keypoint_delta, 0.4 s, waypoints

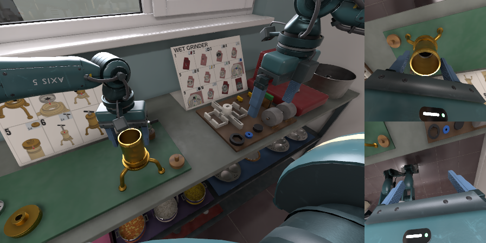R 212 230 328, 0 100 0, 88 0 48, 110. L -145 355 324, 0 100 -1, -100 0 -8, 76. Base. Camera 513, 0 66 75, 100 0 0

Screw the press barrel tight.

R500500500 L500500501558499466442500534 B500500500
